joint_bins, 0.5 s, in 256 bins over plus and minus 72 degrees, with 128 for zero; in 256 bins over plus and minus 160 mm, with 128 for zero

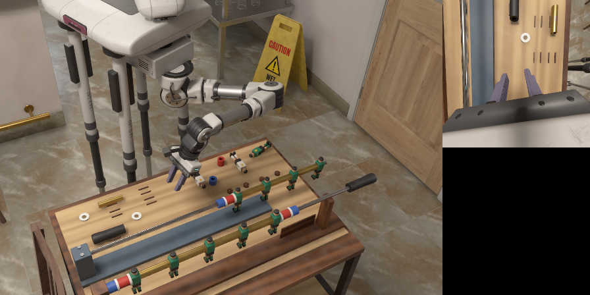R joints -35 96 77 132 71 71 -2, 501 -271 154, -14 -39 -91, -99 13 10, 34. Torso joints 586. Base. Camera 1338 -1047 1371, -47 57 -68, 75 66 4

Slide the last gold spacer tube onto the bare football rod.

165 134 137 135 149 117 101 79 128 128 128 128
